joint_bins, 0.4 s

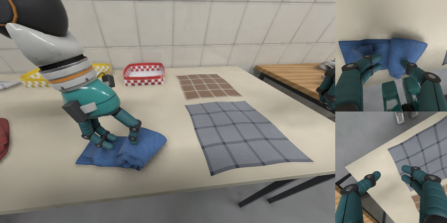R joints 62 90 -60 120 91 -79 -25, 367 -355 927, 0 -1 -100, 33 94 -1, 45, tips 0 -31 146, 12 30 147, -12 30 147. L joints 77 56 -86 119 -103 62 -14, 353 109 829, -1 -19 -98, -7 -98 19, 41, tips 0 30 146, 12 -29 147, -12 -28 147. Torso joints 484. Base. Head 0 40. Camera 193 0 1049, 77 0 -64, 0 -100 0

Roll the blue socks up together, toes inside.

128 128 128 128 128 128 128 91 128 128 128 128 128 128 128 128 128 158 110 124 129 142 168 152 108 128 132 128 128 124 128 128 124 128 128 128 128 128 128 128
